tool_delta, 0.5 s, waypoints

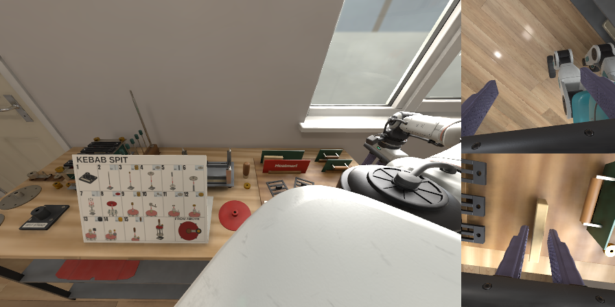R 579 487 466, 0 100 0, 1 0 100, 30. L -312 197 -197, 0 100 0, 61 0 79, 128. Base. Head -52 38. Camera 561, 0 61 79, 100 0 0

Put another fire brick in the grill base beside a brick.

R500499517500501500500 L500500500500500500500 B500500500 E502500
